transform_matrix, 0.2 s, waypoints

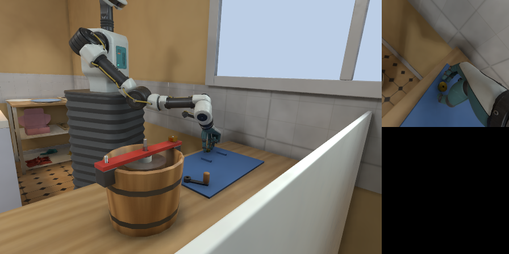R 562 -19 29, -1 0 -100, 24 97 0, 40, tips 15 19 124, 24 74 125, 6 74 125, -10 40 66, -22 39 59. Base. Camera 763 -989 366, -28 93 -23, 95 30 4
matrix: -0.972 0.237 -0.007 0.562 0.237 0.972 -0.002 -0.019 0.006 -0.004 -1.000 0.029; gripper: 0.040; thumb: 0.015 0.019 0.124; index: 0.024 0.074 0.125; middle: 0.006 0.074 0.125; ring: -0.010 0.040 0.066; little: -0.022 0.039 0.059
base: 0.000 0.000 0.000

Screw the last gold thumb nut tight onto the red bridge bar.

matrix: -0.969 0.247 -0.005 0.562 0.247 0.969 -0.003 -0.019 0.004 -0.004 -1.000 0.023; index: 0.024 0.075 0.125; middle: 0.006 0.075 0.125; ring: -0.010 0.040 0.065; little: -0.021 0.039 0.059
base: 0.000 0.001 0.000
